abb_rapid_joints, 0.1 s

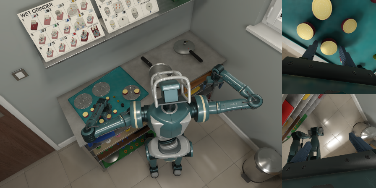R joints 35 103 -16 132 -69 97 -143, 275 -367 194, 0 0 -100, 0 -100 0, 110. L joints 77 117 -96 131 83 -74 77, 210 458 23, 0 -1 -100, 89 -46 0, 62. Torso joints 358. Base. Camera -614 140 1498, 57 2 -82, -7 -100 -7
T_ROB_R: MoveAbsJ [35.1,103.4,-16.0,131.7,-68.6,97.0,-142.8], vmax, fine, tool0;
T_ROB_R: g_MoveTo 110.0;
T_ROB_L: MoveAbsJ [77.4,117.3,-95.6,131.4,83.5,-73.7,76.9], vmax, fine, tool0;
T_ROB_L: g_MoveTo 62.4;
Set_torso [357.7];
Set_base [0.0,0.0,0.0];

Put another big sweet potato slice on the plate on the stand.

T_ROB_L: g_MoveTo 43.3;
Set_base [-0.3,0.0,0.0];
